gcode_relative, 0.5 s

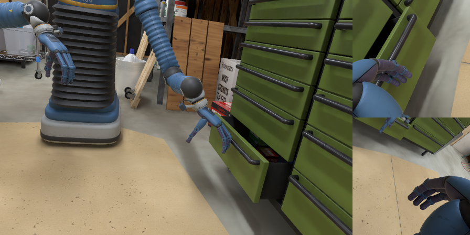R 639 -34 465, 0 0 -100, 67 74 0, 102, tips 15 -17 141, 23 100 142, 6 100 142, -10 101 138. L 761 536 273, 0 0 -100, -50 -86 0, 116, tips 15 30 137, 23 -115 141, 6 -114 140, -10 -116 136. Camera 1689 177 692, -92 22 -31, 19 97 13

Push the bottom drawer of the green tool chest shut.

T1 G91 G1 X0.0 Y-0.1 Z0.0
T2 G91 G1 X0.2 Y65.1 Z-0.7
T2 M100 (ring) -0.3 1.1 -0.5
